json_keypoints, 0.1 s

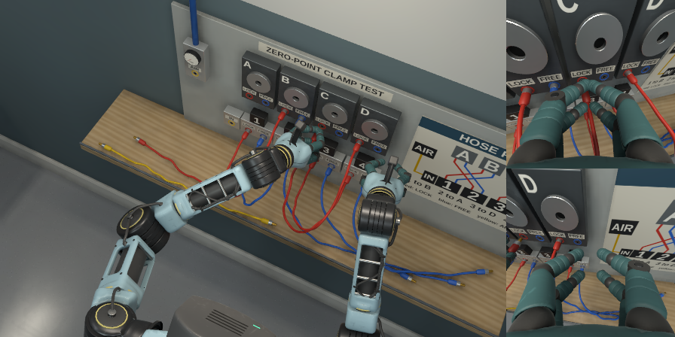R 667 -112 323, 84 11 -53, 13 -99 0, 17, tips 19 -17 131, 19 17 131, -19 17 131, -19 -17 131. L 699 76 293, 87 -23 -44, -26 -97 1, 0, tips 19 2 131, 19 -6 133, -19 -12 129, -19 6 132. Base. Camera -162 -157 1559, 48 22 -85, 44 -90 2
{"right": {"points": [566.1, -125.0, 386.5, 664.7, -93.8, 322.8, 669.4, -130.5, 322.9], "thumb": [18.6, -16.7, 130.8], "index": [18.6, 16.5, 131.0], "middle": [-18.6, 16.9, 130.9], "ring": [-18.6, -16.5, 131.0]}, "left": {"points": [594.9, 103.8, 345.2, 696.5, 66.0, 292.9, 701.7, 85.3, 292.8], "thumb": [18.6, 2.2, 131.1], "index": [18.6, -6.2, 133.4], "middle": [-18.6, -11.5, 129.3], "ring": [-18.6, 5.6, 131.7]}, "base": [0.0, 0.0, 0.000]}

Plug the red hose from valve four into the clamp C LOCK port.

{"right": {"points": [566.1, -124.9, 386.5, 664.7, -93.6, 322.8, 669.4, -130.6, 322.9], "index": [18.6, 16.9, 130.7], "middle": [-18.6, 17.0, 130.6]}, "left": {"points": [598.3, 102.5, 345.5, 699.9, 64.8, 293.1, 705.1, 84.1, 293.0], "thumb": [18.6, -29.7, 106.1], "index": [18.6, 41.8, 86.4], "middle": [-18.6, 28.3, 97.4], "ring": [-18.6, -38.3, 90.7]}}
